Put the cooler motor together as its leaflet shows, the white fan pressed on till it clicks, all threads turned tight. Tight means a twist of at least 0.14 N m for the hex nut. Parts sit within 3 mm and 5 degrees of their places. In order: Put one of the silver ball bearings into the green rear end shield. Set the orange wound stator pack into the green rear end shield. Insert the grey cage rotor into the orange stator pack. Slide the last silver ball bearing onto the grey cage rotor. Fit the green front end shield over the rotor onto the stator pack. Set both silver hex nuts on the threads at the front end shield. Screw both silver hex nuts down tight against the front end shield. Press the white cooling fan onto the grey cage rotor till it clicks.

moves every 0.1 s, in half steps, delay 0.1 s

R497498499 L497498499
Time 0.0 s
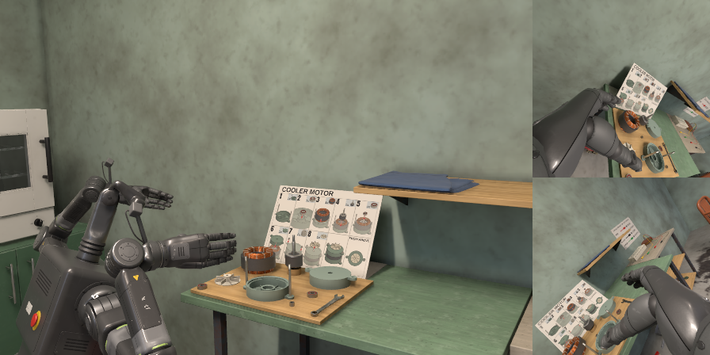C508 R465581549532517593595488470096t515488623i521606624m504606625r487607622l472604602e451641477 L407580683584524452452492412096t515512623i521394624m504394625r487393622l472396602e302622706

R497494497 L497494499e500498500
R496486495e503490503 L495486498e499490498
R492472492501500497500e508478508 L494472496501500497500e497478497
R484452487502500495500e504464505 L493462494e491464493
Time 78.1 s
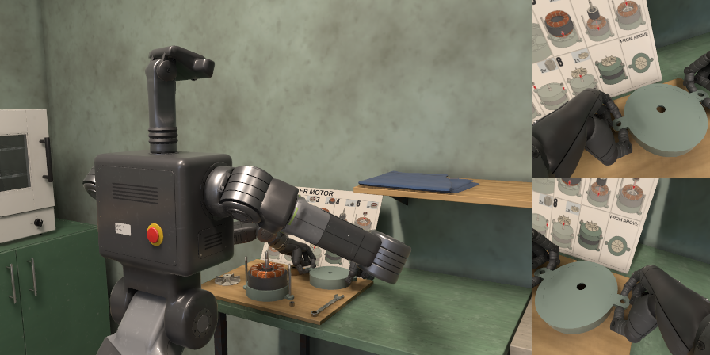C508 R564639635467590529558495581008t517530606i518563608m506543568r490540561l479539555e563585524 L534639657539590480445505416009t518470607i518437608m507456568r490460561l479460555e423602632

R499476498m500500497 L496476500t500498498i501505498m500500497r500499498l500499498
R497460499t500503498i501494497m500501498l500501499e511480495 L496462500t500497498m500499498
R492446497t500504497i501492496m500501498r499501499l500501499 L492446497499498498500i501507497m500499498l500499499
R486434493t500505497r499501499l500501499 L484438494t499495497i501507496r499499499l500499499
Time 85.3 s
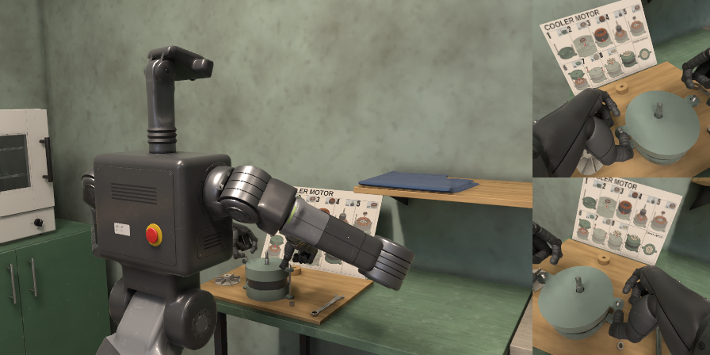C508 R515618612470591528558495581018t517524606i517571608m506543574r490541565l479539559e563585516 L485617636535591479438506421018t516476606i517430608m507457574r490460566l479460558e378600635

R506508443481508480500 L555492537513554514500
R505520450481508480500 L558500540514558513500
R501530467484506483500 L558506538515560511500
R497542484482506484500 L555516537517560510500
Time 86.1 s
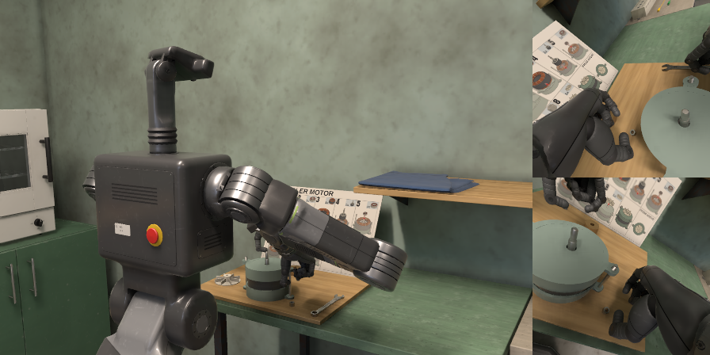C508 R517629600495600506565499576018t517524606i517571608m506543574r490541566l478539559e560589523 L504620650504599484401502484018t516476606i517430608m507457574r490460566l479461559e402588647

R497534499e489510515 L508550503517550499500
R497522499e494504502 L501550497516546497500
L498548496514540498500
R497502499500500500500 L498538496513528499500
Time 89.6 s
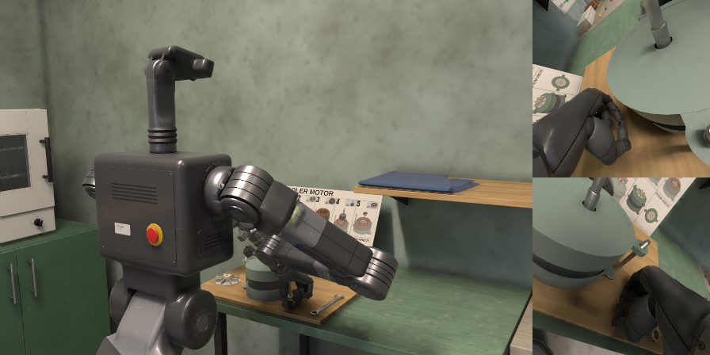C508 R517644599500600500564500576002t518534605i519558607m506543571r490540563l479539557e557594524 L507644652500600500404500529002t518466606i519442607m506457572r490460564l479461558e410593643

R497488499500498500500m500500497r500500497l500500498 L499486498m500500497r500500497l501500498
R497478499500494500500m500500497r500500497l500500498 L500476500502496499500m500500497l500500498
R496474495502484499500 L501464508502484499500m500500497r500500497l500500498e492484512
R493478490500470500500m500500497r500501497l500501498 L504458514500470500500
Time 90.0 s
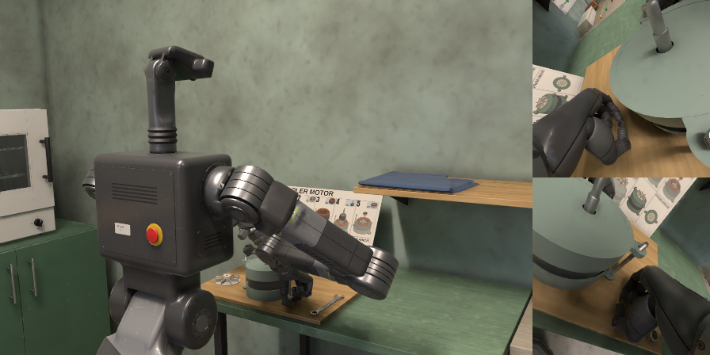C508 R517642600500600500563500577002t517534606i518558608m507543567r491540560l479540555e557594524 L507642652500600500404500528002t518466606i518443608m507457568r490460561l479461555e409592644

R488478483500456500500 L504446516500456500500m500500497r500499497l500499498
R488476481500446500500e533450464 L498438512500446500500
R486472482500438500500i501494497m500501498r499501499l500501498 L487428505500440500500
R484468483500434500500 L473426498500436500500m500499498r500499499l500499499
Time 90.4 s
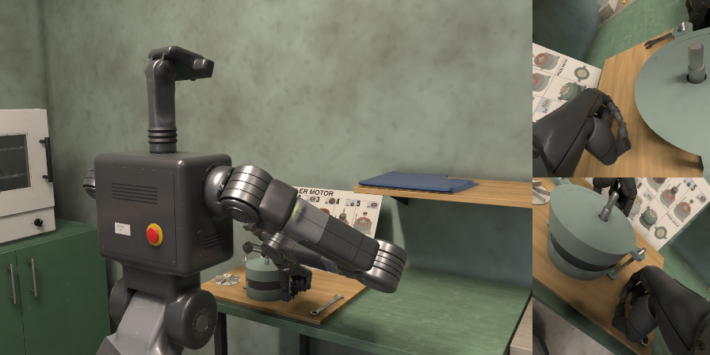C508 R515639597500600500542500591002t517534606i518558608m507543565r491541557l479541553e562587519 L508633655500600500400500503002t518466606i518443608m507457565r490459557l479460552e407589646

R483466486500432500500 L461432486500432500500
R483466486500432500500t500505498m500501499r500501499 L453438477500432500500
R485466489500432500500 L447446468500432500500m500499500r499499499l500499499
R486464493501432502500 L443456463500432500500
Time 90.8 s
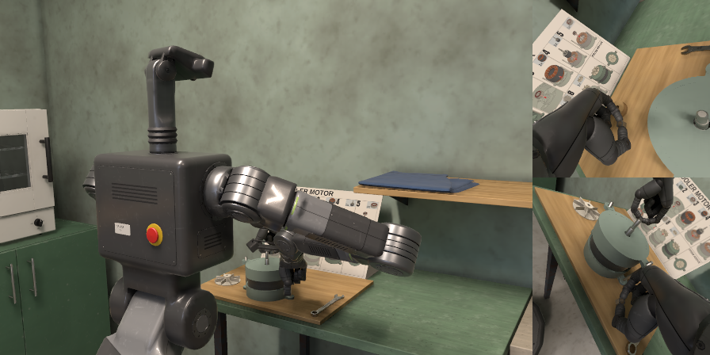C508 R512633594501600500499500600002t517534606i518558608m507545563r490542556l478542551e567577513 L502620653500600500408500461002t518466606i518443608m507456563r490458557l478459552e402588647

R486462497500432500500 L440468456500432500500
R487462501500432500500 L440478452498432501500
R487464505500432500500e513450525 L445490452498440501500
R489466511500432500500 L453500455499446503500
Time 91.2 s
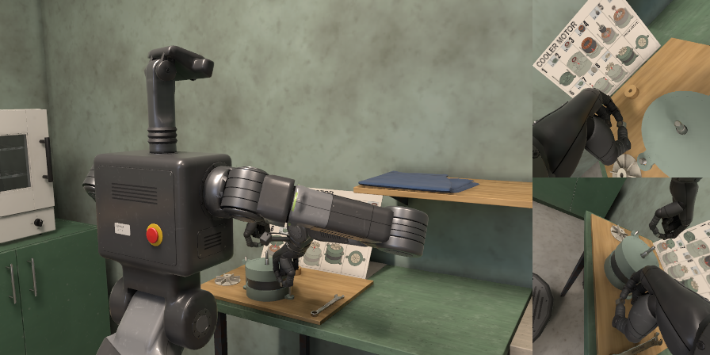C508 R510626594501600500455500589002t517534606i518558608m507545562r490542556l478542551e570567512 L491613646501600501434501425003t518466606i518443608m507455563r490458556l478458551e401591645

R489466515500432500500 L464508461499456503500
R491468519500432500500 L473512468499466503500
R495470524498432501500 L482518477499476503500
R498474527498430501500 L489518485499486503500e505508491
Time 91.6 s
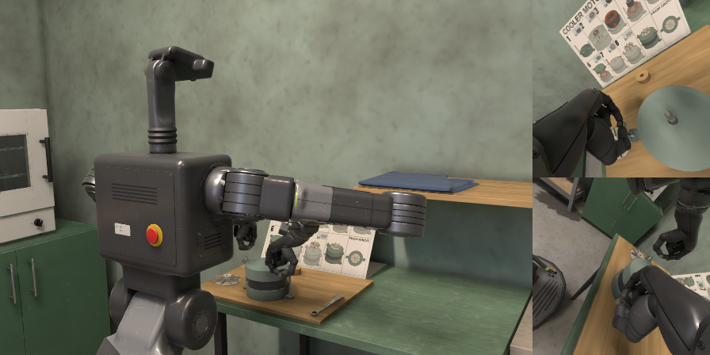C508 R508620596500600501421500562002t517534606i518558608m507545562r490542556l478542551e571560520 L483614638501600501460501408003t518466606i518443608m507455563r490458556l478458551e405596642

R500478530500430500500 L495512493e501502497
R503482533500430500500
R505488533499432498500
R508488534499432498500 L497498499500500500500
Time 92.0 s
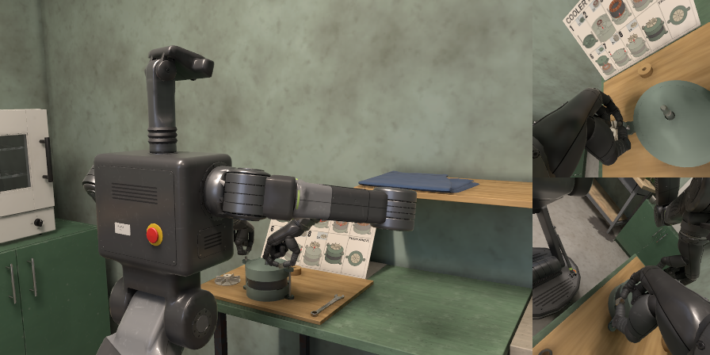C508 R509616602500600500402500521002t517534606i518558608m507545562r490542556l478542551e569560533 L482617637500600500466500406003t518466606i518443608m507455563r490458556l478458551e405598640

R510492533500434500500
R511496532500436500500
R511500526500442500500
R511500521501450497500e470494558
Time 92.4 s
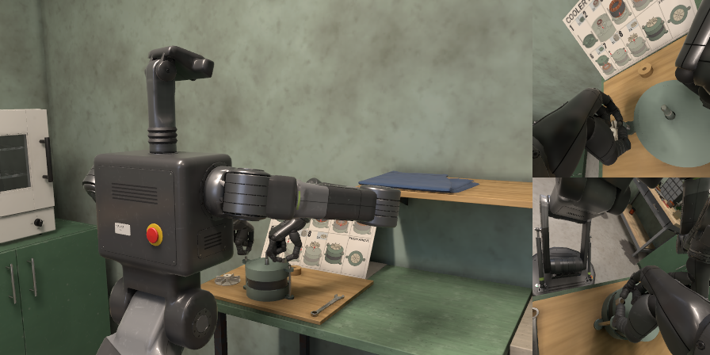C508 R511615609499600500403499477002t517534606i518558608m507545562r490542556l478542551e564561548 L482617637500600500466500406003t518466606i518443608m507455563r490458556l478458551e405598640

R510500518502460499500e476492545
R508500514502466499500e479492537
R505502511500472500500
R505502511499476498500
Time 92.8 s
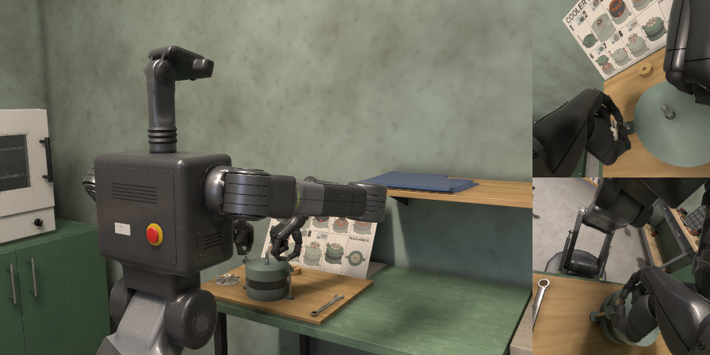C508 R513615613499600500413500450002t517534606i518558608m507545562r490542556l478542551e559560557 L482617637500600500466500406003t518466606i518443608m507455563r490458556l478458551e405598640

R505506507499482498500
R502510504501488497500
R500508500
R499502498500498500500
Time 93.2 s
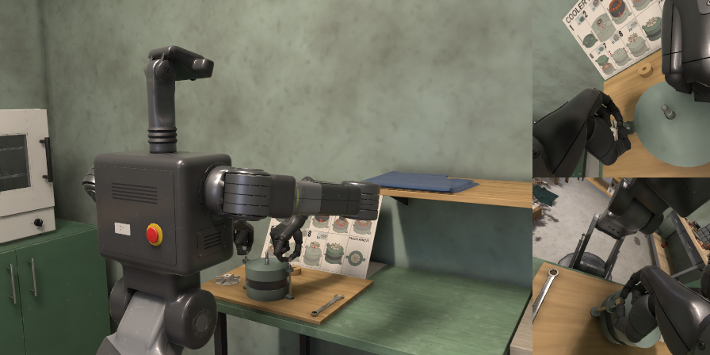C508 R514616614500600500421500439002t517534606i518558608m507545562r490542556l478542551e556561561 L482617637500600500466500406003t518466606i518443608m507455563r490458556l478458551e405598640

hold
R499498498
hold
hold
hold
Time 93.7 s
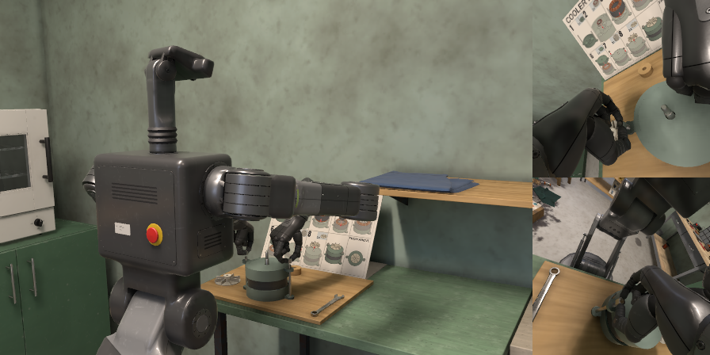C508 R514617614500600500421500438002t517534606i518558608m507545562r490542556l478542551e556561561 L482617637500600500466500406003t518466606i518443608m507455563r490458556l478458551e405598640

R499500498 L501498497
hold
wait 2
L497500499
R499500498 L497502499
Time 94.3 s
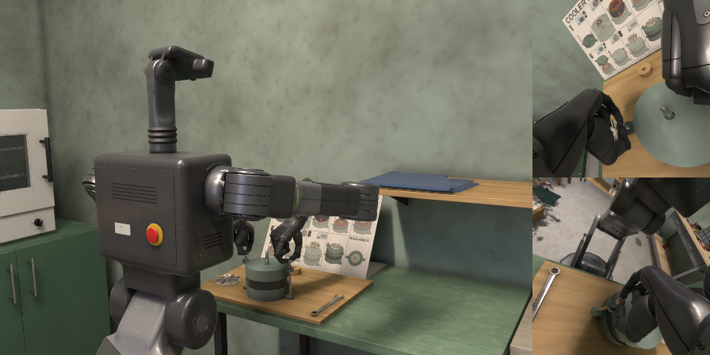C508 R514617614500600500421500438002t517534606i518558608m507545562r490542556l478542551e556561561 L482617637500600500466500406003t518466606i518443608m507455563r490458556l478458551e405598640

L497504499
R499502498 L497504499
R499504498 L497504499
R499504498 L499504498
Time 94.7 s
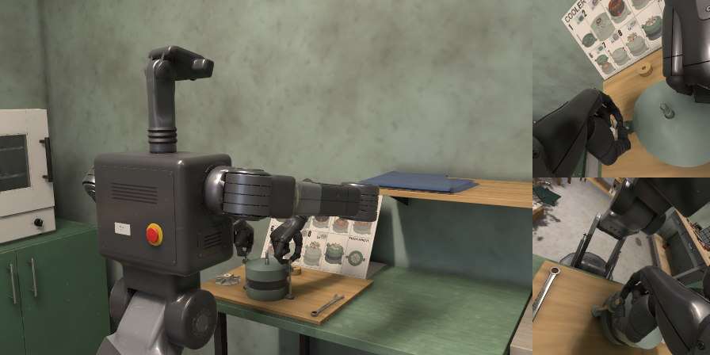C508 R514618614500600500421500438002t517534606i518558608m507545562r490542556l478542551e556561561 L482618637500600500466500406003t518466606i518443608m507455563r490458556l478458551e405598640

R499504498 L499504498
R499504498 L499504498
R499504498 L499504498
R499504498 L499504498
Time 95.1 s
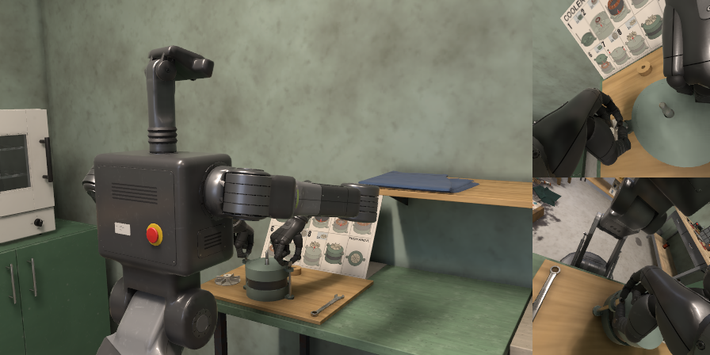C508 R514619614500600500421500438002t517534606i518558608m507545562r490542556l478542551e556562561 L482619637500600500466500406003t518466606i518443608m507455563r490458556l478458551e404598640

R499504498 L499504498
R499506498 L497504499
hold
L499500498
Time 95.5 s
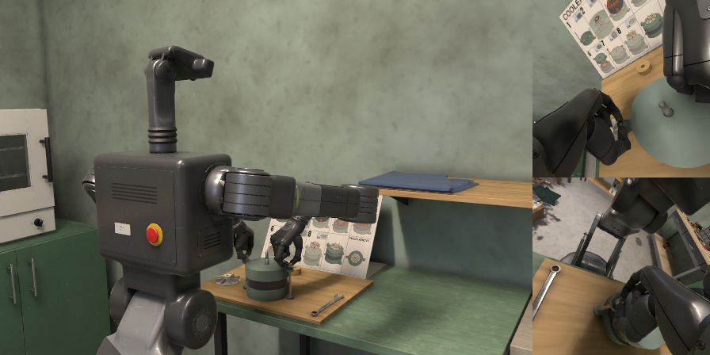C508 R514620614500600500421500438003t517534606i518558607m507545562r490542556l478542551e556563561 L482620637500600500466500406003t518466606i518443608m507455563r490458556l478458551e404599640

hold
hold
R499500498500532500500t501508496i502491495m500500501 L500500500500532500500t500492496i502510494r500499500
R500502500500564500500t501509495i502490494r500501500e532502452 L500500500500564500500t500491495i502511493
R502502499500586500500 L500502500500586500500
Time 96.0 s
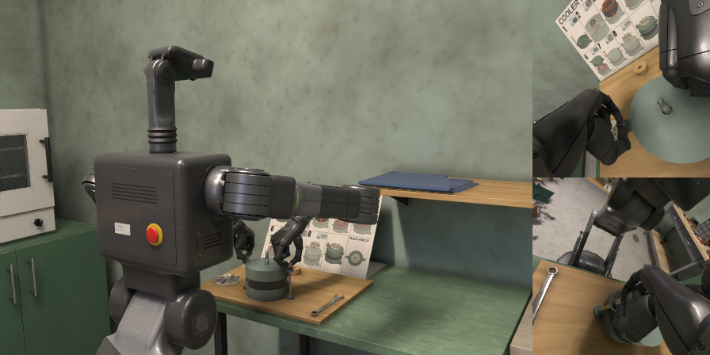C508 R514620614500600500415500448002t517534606i519558607m507545563r490542556l478542551e556563560 L482620637500600500455500411003t518466606i518443608m507455563r490457556l478458551e402598640

R502502499500590500500 L502502499500590500500t501490495
R502502499500592500500m500500499 L502502499499590498500t501490496e427454522
R504502498503590501500 L502502499499590498500
R504502498503590501500e530492428 L501502497500590500500
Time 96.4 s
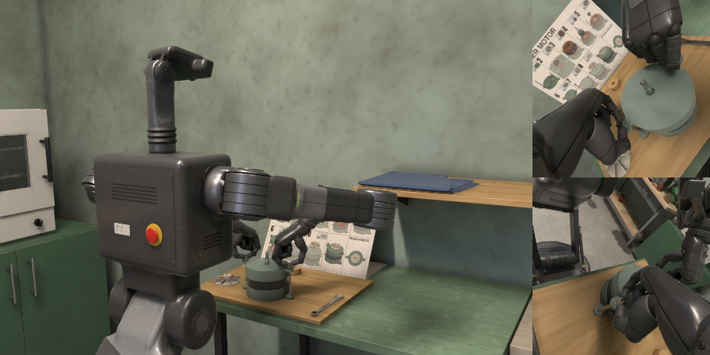C508 R515620615500600500400500503003t517534606i518558607m507545563r490543556l478542551e563564548 L483620637500600500414500450003t518466606i518443608m507455563r490457556l478458551e388591645

R504502498501590502500 L501502497500590500500
R503502497500590500500 L501502497500590500500
R503502497500590500500 L501502497499590498500
R500502496501588502500 L501502497499588498500
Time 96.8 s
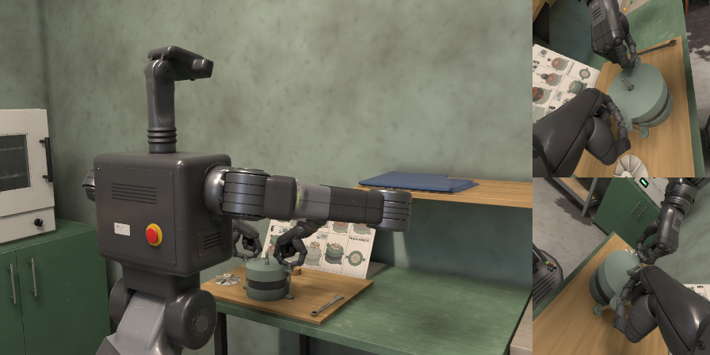C508 R515620615501600500419501558003t517534606i518558607m507545562r490543556l478542551e568561535 L483620637500600501400500506003t518466606i518443607m507455563r490457556l478458551e382583648

R500502496501586502500e506508467 L501502497500586500500
R500502496501586502500 L501502497500586500500
R500502496500588500500 L501502497500588500500
R500502496500590500500 L500502496500590500500
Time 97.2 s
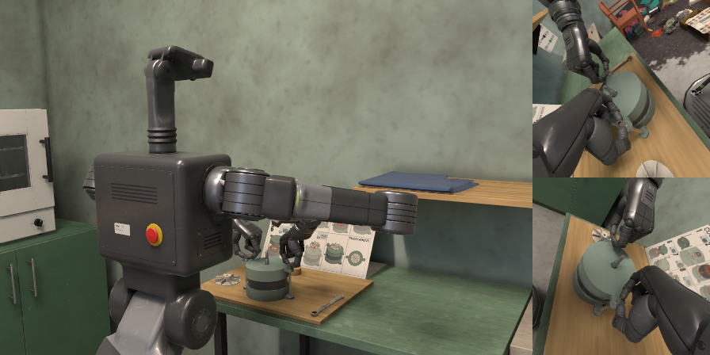C508 R516620614500600500462500592002t517534606i518558607m507545562r490543556l478542551e570562529 L483620636500600500419500558003t518466606i518443607m507455563r490457556l478458551e388579651

R500502496500590500500 L500502496500590500500
R498502494501590502500 L498502496500590500500
R498502494503590501500 L498502496500590500500
R498502494500590500500 L498502496500590500500
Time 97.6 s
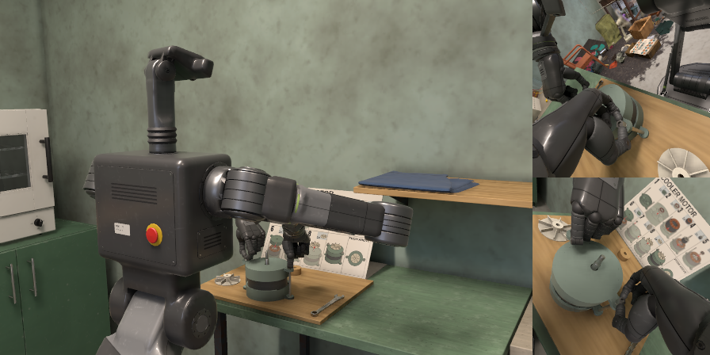C508 R516621614500600500519500598002t517534606i518558607m507545562r490543556l478542551e568569532 L483620636501600500465500594003t518466606i518443607m507455563r490457556l478458551e401579652

R498500494500588500500e466526573 L498502496500586500500
R497500497500562500500 L499502498500562500500
L499500498501530502500
hold
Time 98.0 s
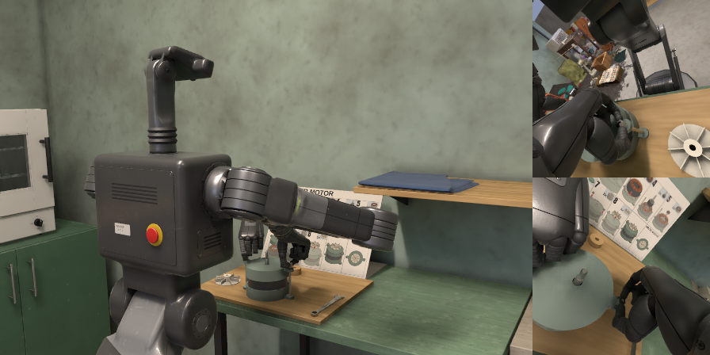C508 R516621613500600501562500578002t517534606i518558607m507545562r490543556l478542551e562574543 L483621636501600500511500599003t518466606i519443607m507455563r490457556l478458551e414577651

hold
R497500497500524500500 L499502498500522500500
R497500497500542500500 L499502498500542500500e534480498
R497500497500538500500 L499502498500538500500
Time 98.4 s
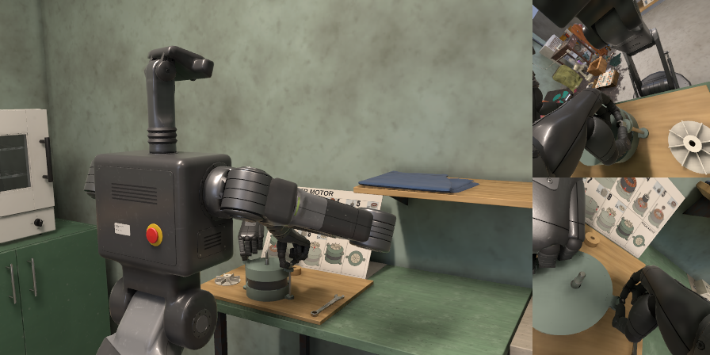C508 R516621613500600501570499572002t517534606i518558607m507545562r490543556l478542551e561575544 L483621636500600500521500598003t518466606i519443607m507455563r490457556l478458551e416576651

hold
L499500498500504500500
hold
hold
R497500499498496501500t501505498i501494498 L499502498500496500500t500495497i501506497
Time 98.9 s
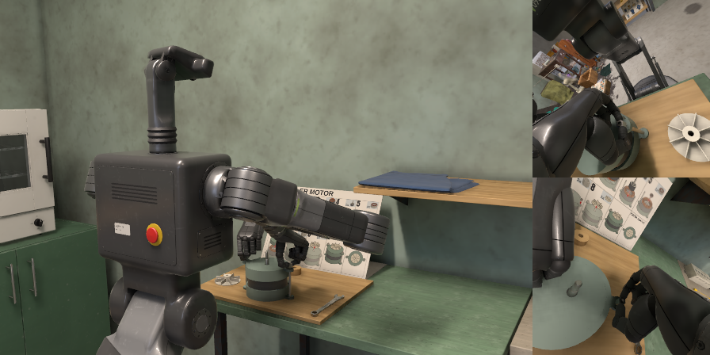C508 R516621613500600501578499563002t517534606i518558607m507545562r490543556l478542551e558577548 L483621635500600500532500595003t518466606i519443607m507455563r490457556l478458551e420574651

R498500501498492501500t500501500i500499500 L499502498500492500500t499500500i500501500
R498502501500490500500t500499500i500501500 L499500498500490500500t500501500i500499500
R500500500500488500500t500498500i500502500 L499500498500488500500t500502500i500498500
R500500500500478500500t500497500i500502500e513486486 L499500498500480500500t500503500i500497500
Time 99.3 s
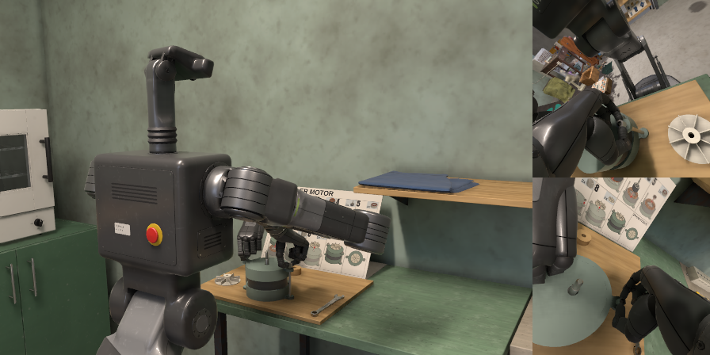C508 R516621613500600500575500566003t517534606i518558607m507545562r490543556l478542551e559577548 L483621635500600500529500596004t518467606i518442608m507455563r490457556l478458551e419574651

R500498500500468500500t500497501i500503500 L497498499500468500500t500503500i500497500
R500498500502462499500t500494500i499506500m500499504r500498503l500499503 L497498499500462500500t500505500i499494500m500501504r500502503l501502502
R500496500502462499500m500498507r500497504 L497496499500460500500t500503500m500501506r500503504l500501503
R498496501500460500500t500498500m500499508r500498506l500498506 L499498498500460500500m500500506r500502506l501502506e465502504
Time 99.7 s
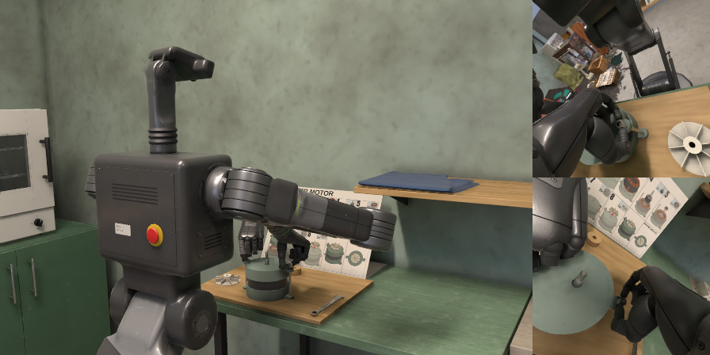C508 R516621614500600500562500578009t517529607i518562607m507545563r490543557l478541551e562574544 L483621636500600500511500599010t518471606i518438608m507455564r490458557l478458551e414576652

R498498501500456500500m500500506 L500498500502456499500m500500506l500501504
R498498501500432500500t500502500m500500505l500500503 L501500502502432499500i500499500m500501505
R497500499500406500500r500500502l501500502e531456439 L499500503500406500500m500501504r500500502l500500502
R497498499500394500500r500500502 L496498502499394498500r500500502
